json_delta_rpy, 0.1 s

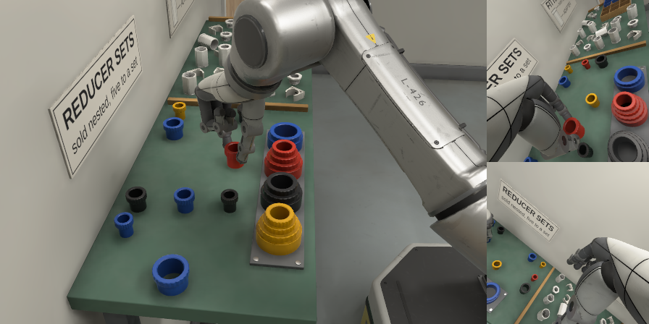R 558 -45 314, 0 0 -100, 100 0 0, 104, tips 9 -10 133, 25 112 135, 7 113 135, -11 113 131. L 655 225 101, 1 1 -100, -57 82 0, 13, tips 15 -31 134, 17 -71 135, 7 -48 69, -11 -45 61. Camera 631 741 469, 2 -79 -61, -100 -2 0

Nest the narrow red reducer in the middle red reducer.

{"left": {"position": {"x": -16.4, "y": -14.0, "z": 0.4}, "grip": 0.00}}
